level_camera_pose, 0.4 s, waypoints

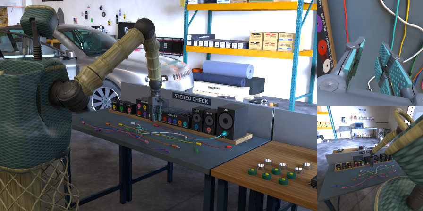R -17 631 2419, -1 100 0, -83 0 -56, 30. Camera 711, 0 22 98, 100 -1 0
R496658855499600500417500444030

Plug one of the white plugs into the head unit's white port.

R467664880500600500448500415030
